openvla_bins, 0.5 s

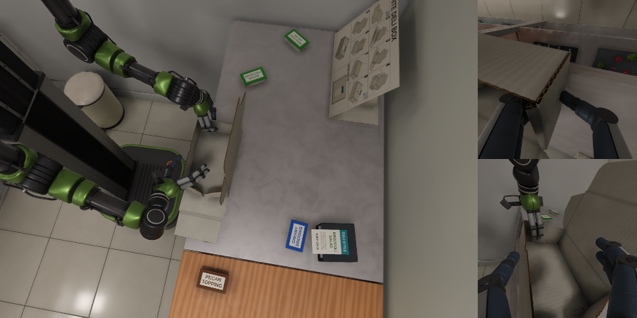R -162 17 1011, 61 -68 41, 73 27 -63, 118, tips 0 -68 145, 12 66 147, -12 68 147. L -96 -127 1160, 32 64 70, 21 -77 60, 5, tips 0 10 141, 12 -11 143, -12 -12 145. Base. Camera 1084, -2 -34 -94

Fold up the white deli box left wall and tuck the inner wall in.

163 81 131 95 172 84 189 128 136 129 128 120 129 128 121 128 128 128 128 128 128 128 0 128 128 128 128 128 128 128 128 128 128 128 128
